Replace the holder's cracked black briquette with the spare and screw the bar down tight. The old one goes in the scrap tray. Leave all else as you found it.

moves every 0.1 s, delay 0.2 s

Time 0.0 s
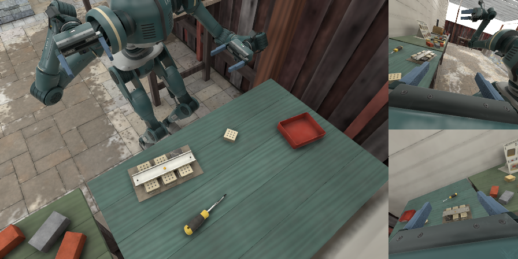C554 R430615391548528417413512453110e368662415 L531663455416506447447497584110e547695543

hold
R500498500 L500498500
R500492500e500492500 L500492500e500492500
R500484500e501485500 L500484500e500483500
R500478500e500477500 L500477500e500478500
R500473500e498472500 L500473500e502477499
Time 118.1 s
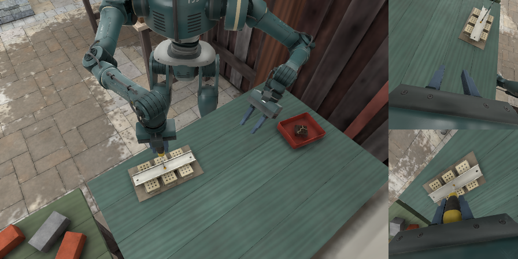C554 R475671354500600500598500521028e428628412 L550678380450576459437500578041e615652465

R501500499500441500500
R501500499500441500500
R501500499500441500500e499492499
R501500500500440500500
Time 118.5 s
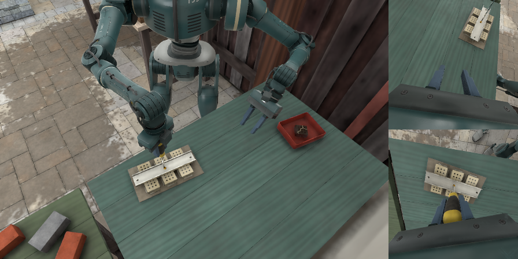C554 R475671354500600500547500588028e428626411 L550678380450576459437500578041e615652465

R501499500501440500500
R502500500501441499500
R502500500500442499500
R501500501500445499500
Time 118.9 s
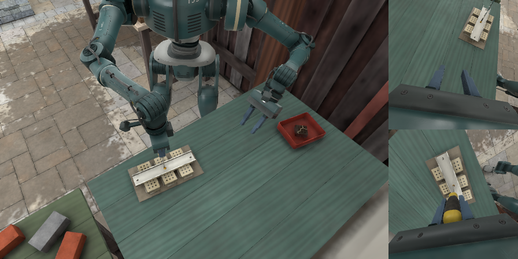C554 R476671354500600501453499588028e428624411 L550678380450576459437500578041e615652465

R500503501500464500500
R500506500
R500506500
hold
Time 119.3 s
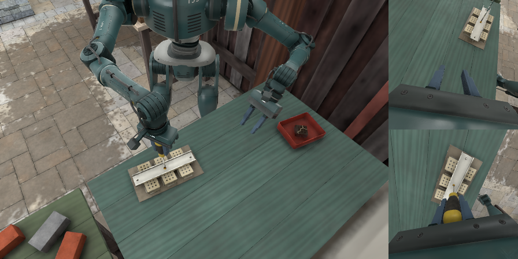C554 R476671354500600501410500544028e428624411 L550678380450576459437500578041e615652465

hold
R499504500500524500500e498500500
R499504499500548500500
R499504499500560500500
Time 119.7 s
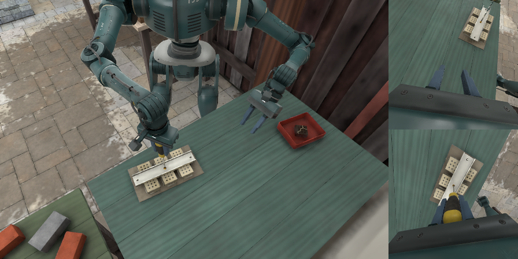C554 R476672354500600500415499553028e428624411 L550678380450576459437500578041e615652465

R499504499500561500500
R499504500499561501500
R499504500500560501500e499503501
R498504500500560500500
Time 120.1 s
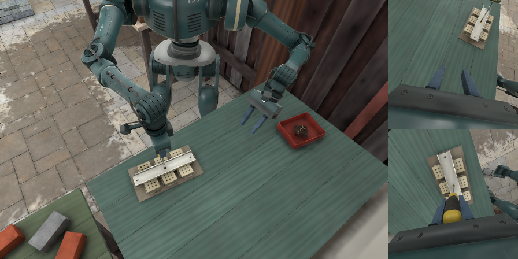C554 R476672354500600500486500599028e428625411 L550678380450576459437500578041e615652465

R498504500500561500500
R499504501500560501500
R499504501500561501500
R499504501500561501500
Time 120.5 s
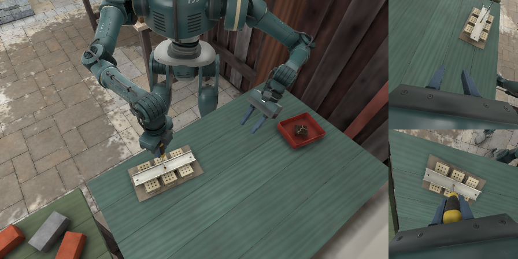C554 R475672354500600500557500582028e428626411 L550678380450576459437500578041e615653465

R499504501500560500500
R499504501500560500500e499506501
R500504501500560500500e500504500
R500504501500561501500
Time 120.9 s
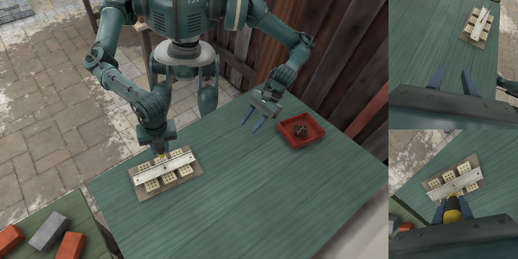C554 R475672354500600500600500509028e429629412 L550678380450576459437500578041e615652465

R501504501500561501500
R501504501500560500500
R501504501500560500500
R501504501500560500500
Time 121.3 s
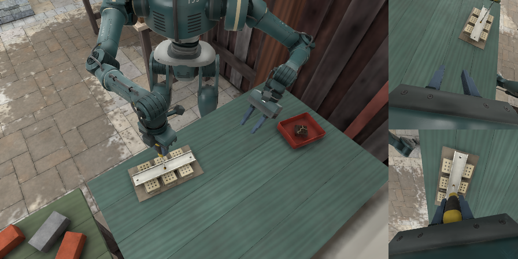C554 R475672355500600500571500429028e429631412 L550678380450576459437500578041e615653465

R501504500500560500500e503505501
R501504500501560500500
R501503500500556500500
R501500500500536500500
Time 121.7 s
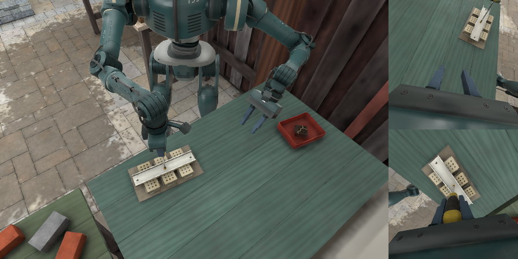C554 R476672355500600500492500400028e431634413 L550678380450576459437500578041e615653465

R500496500500510499500
R500495501501480499500
R499497501500455499500
R499500500500444500500
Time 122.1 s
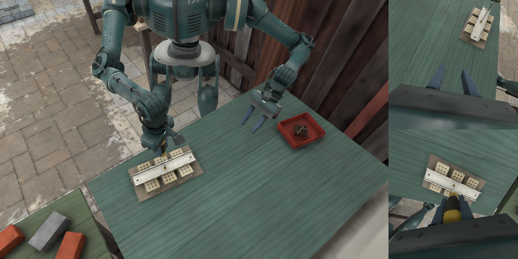C554 R476671355500600500457500410028e432635413 L550678380450576459437500578041e615653465

R498500500500441500500e494492498
R499500500500441500500
R499499500500441500500
R499500500501442500500
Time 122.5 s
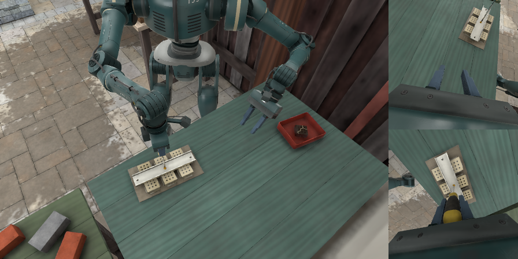C554 R475671355500600500537500407028e430632412 L550678380450576459437500578041e615652465

R499500499501441500500
R499500499500441499500e495493499
R499499498500440499500
R500500499500440500500
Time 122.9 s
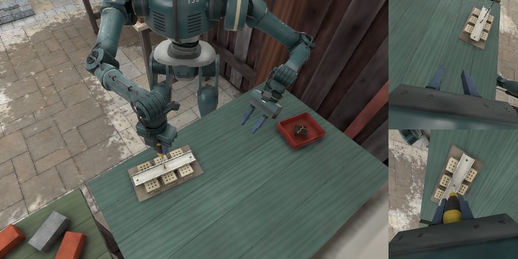C554 R475671355500600500594500467028e429630412 L550678380450576459437500578041e615652465

R501500499500441500500
R501500499500441500500
R500500499500441500500
R500500499500441500500e499494499
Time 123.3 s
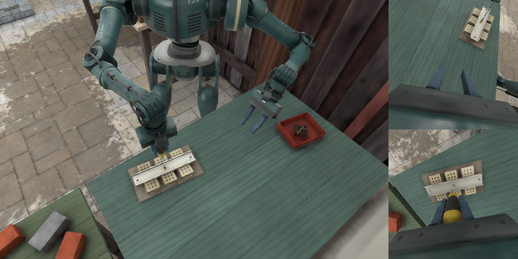C554 R475671354500600500586500551028e428628412 L550678380450576459437500578041e615652465

R501499499500441500500
R501499499500441499500
R502500500501440499500
R501500500500441500500e500494499
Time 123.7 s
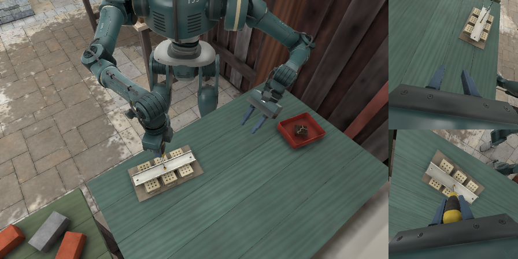C554 R475671354500600500517500599028e428626411 L550678380450576459437500578041e615653465

R501500501500440500500
R500500501500440500500
R501501501500445499500
R501503500500465499500
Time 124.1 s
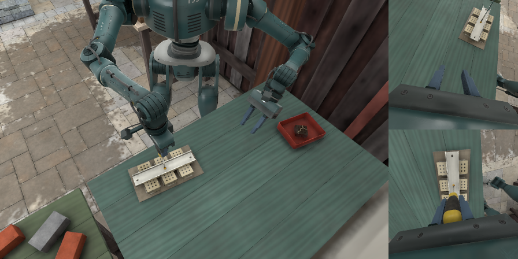C554 R476671354500600501435499576028e428624411 L550678380450576459437500578041e615652465

R500506500500487500500
R500505500
hold
hold
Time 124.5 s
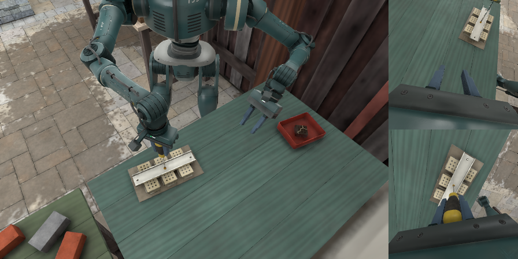C554 R476672354500600500410500543028e428624411 L550678380450576459437500578041e615652465

R500506500500522500500
R499508499500545500500e500504500
R499509499500555500500e498504501
R499510499500555500500
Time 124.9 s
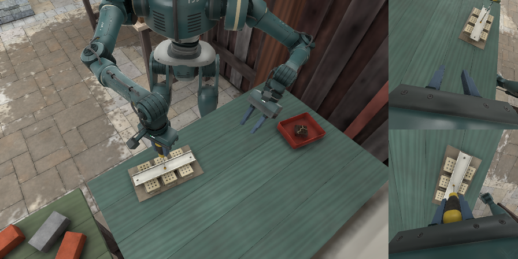C554 R476672354500600500420500561028e428624411 L550678380450576459437500578041e615652465

R499510499500556500500
R498511500500556500500
R498511500500555500500
R498512500500555500500
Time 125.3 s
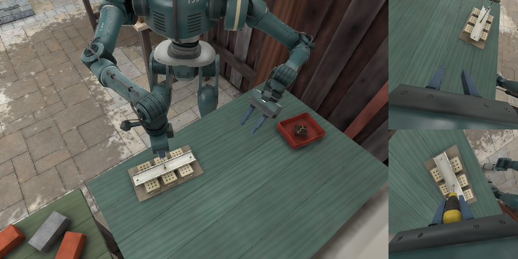C554 R476672354500600500488500599028e428625411 L550678380450576459437500578041e615653465

R499513500500556500500
R499514500501554501500e500508502
R499516500501544500500e499506501
R499519500501531500500e498510503
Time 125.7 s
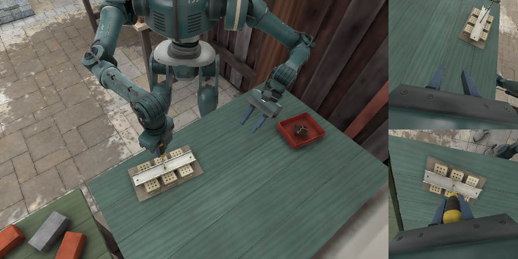C554 R475672354500600500562500578028e428627411 L550678380450576459437500578041e615653465

R499519500500525500500
R499519500501524500500
R499519500501525500500
R499519500501525500500
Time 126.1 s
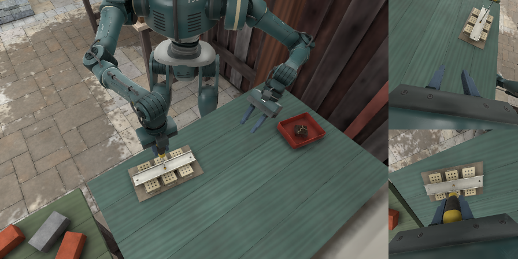C554 R475672354500600499590500543028e428628412 L550678380450576459437501578041e615652465

R499519501501525500500
R499519500501524500500
R499519500501524500500
R499519500501525500500
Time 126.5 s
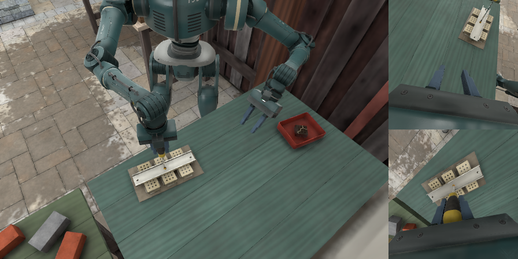C554 R475672354500600499599500511028e429629412 L550678380450576459437500578041e615653465

R499519501501525500500
R499519501501526500500
R499519500501526499500
R499519500501524499500e498509502
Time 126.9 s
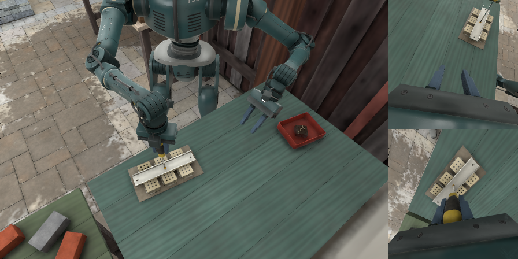C554 R475672355499600499598500478028e429630412 L550678380450576459437500578041e615653465

R499519500501520500500
R499519500502514500500
R499519500502511499500
R499519500501511499500
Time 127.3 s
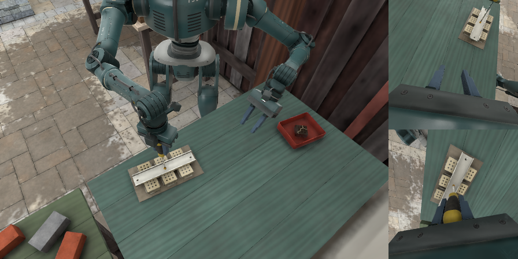C554 R475672355499600499588500453028e429631412 L550678380450576459437501578041e615652465

R499519500501511499500
R499519500502511499500
R499519500502511500500
R499519500501511500500
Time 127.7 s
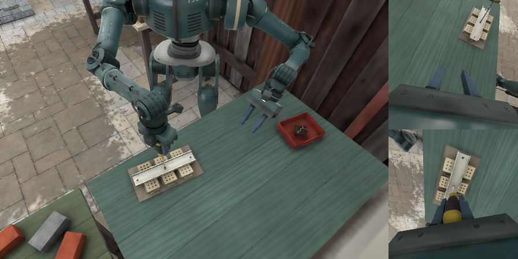C554 R475672355500600499582500442028e429631412 L550678380450576459437500578041e615652466

R499519500501512499500
R499519500501512499500
R499519500502511499500
R499519500502511499500
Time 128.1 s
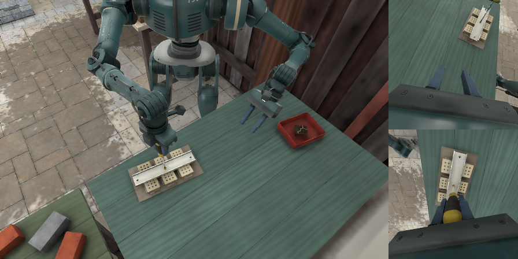C554 R475672355500600499575500434028e430632412 L550678380450576459437500578041e615652465

R499520500501512500500
R499520500501512500500
R499520500502512499500
R499520500502512499500
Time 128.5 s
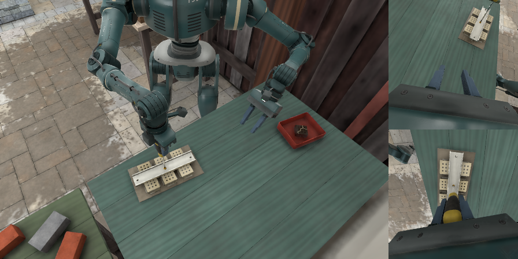C554 R476672355499600499567500425028e430632412 L550678380450576459437500578041e615652465

R499520500502512499500
R499520500501511500500
R499520500501512500500
R498520500502512500500
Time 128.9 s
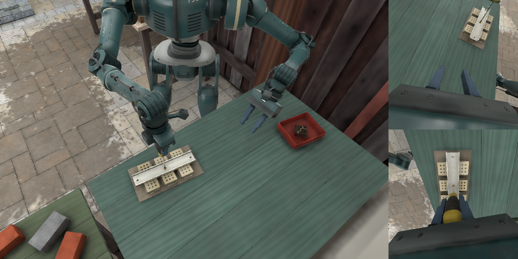C554 R476672355500600499559499419028e430632412 L550678380450576459437500578041e615652465

R500502498500498500500
hold
R500502498500498500500
hold
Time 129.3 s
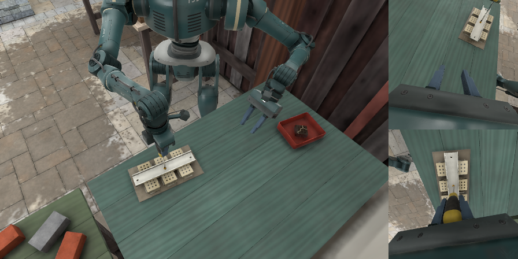C554 R476672355499600499558500418028e430633412 L550678380450576459437500578041e615652466

hold
R499496499500496500500 L494500495500504503495
R498490500500491499500 L487498491501509506500
R498489500500484499500 L481496487501514510500
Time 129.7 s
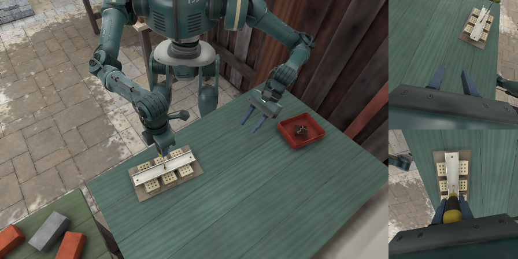C554 R476672355499600500558500419028e431632412 L550678380450576459437500578041e615652465

R499493500500477500500 L476494485501518512500
R500496500500474500500 L474494484501520513500
R500497500500473500500 L474493483501520514500
R500497500500474500500 L474493484501519514500
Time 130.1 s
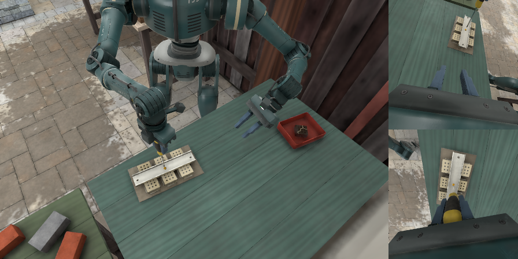C554 R475668355500600499581500441028e429630412 L540675373429566477461489592036e607659453

R500497500500474500500 L475493484501519513500
R500497500500473500500 L476493484500519513500
R500497500500473500500 L477493484500518513500
R500497500500473500500e498494499 L481494488500515510500
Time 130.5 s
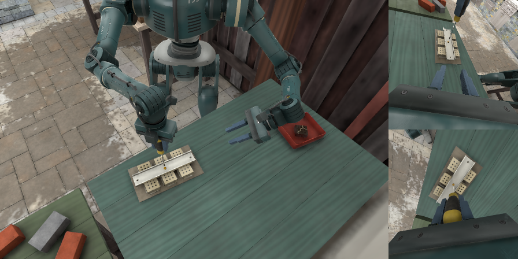C554 R475667355500600499597500477028e429629412 L528672367414551502492483598036e594663437

R500497500500474500500 L487496492500511507500
R500497500500474500500 L493498495500506504500
R500497501500473500500 L497499497
R500497500500473501500 L499500499501500500500
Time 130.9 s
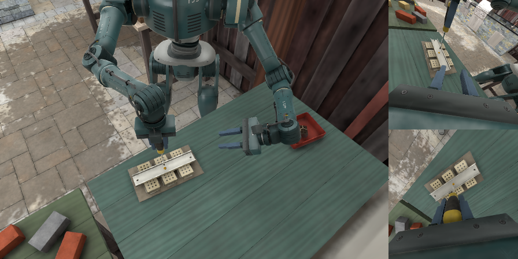C554 R475665355500600499599500511028e428627411 L522670363410541517511483598036e586662427

R500497500500474501500
R500497500500474500500 L500501500500500500500
R500497500500473500500
R500497500500473500500
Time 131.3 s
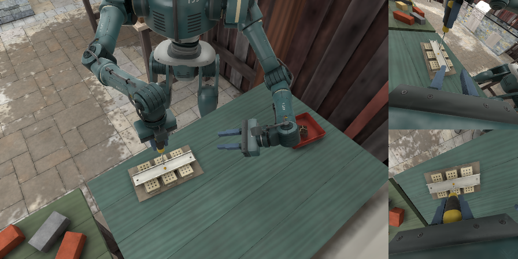C554 R475664355500600499587500549028e428625411 L522670363410540518512483598036e584661426

R500497500500473500500e498493499
R500497500500473500500
R500496500500474500500
R500497500500474500500
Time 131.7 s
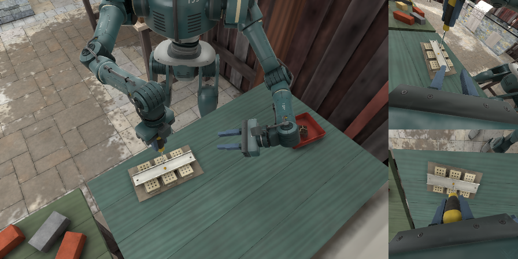C554 R475663355500600499562501579028e428624411 L522670363410540518512483598036e584661426

R500497500499473500500
R501498501498473499500
R502499501498474498500
R503500501497475497500
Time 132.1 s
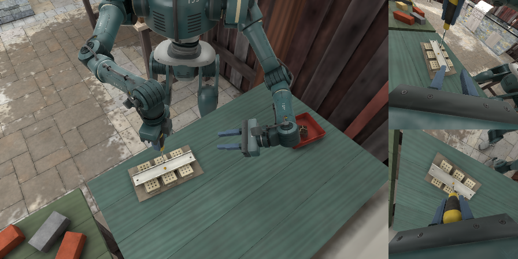C554 R475662355500600498526502597028e427622411 L522670362410540518512483598036e584661426

R505501501495474496500
R506502501494474495500
R507502502493475494500
R508504503491477492500e480509505
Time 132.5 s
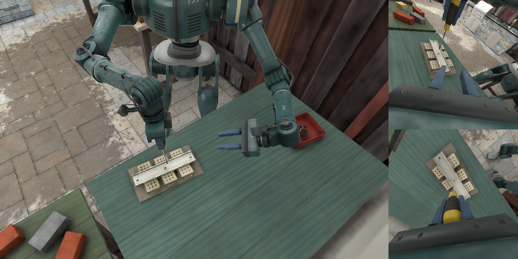C554 R477662355508599493483509598028e422624412 L522670363410540518512483598036e584661426

R510506504490477490500
R511506504490479488500 L500500500
R513507505489480486500
R513507505488481485500
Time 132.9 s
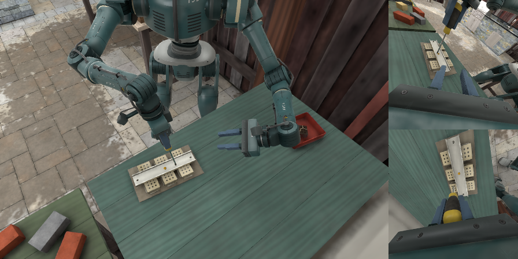C554 R481664356522596485457524587028e416627413 L522670363410540518512483598036e584661426

R513507506488482485500
R513507506488482485500
R513507506488481485500
R513507506488481485500
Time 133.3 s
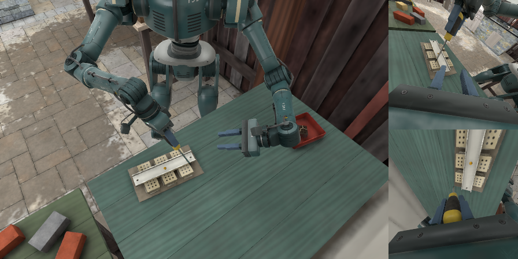C554 R486667358547585478443548567028e408637419 L522670362410540518512483598036e584661426

R514506507488482485500
R513506508488482485500
R512505508488481485500
R512506508488481485500
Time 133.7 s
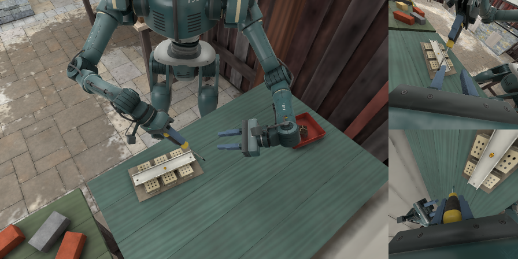C554 R492669361570569480442571539028e404647425 L522670362410540518512483598036e584661426

R512506508488482485500
R509504507490486488500
R507503506493489492500
R504502503496493496500
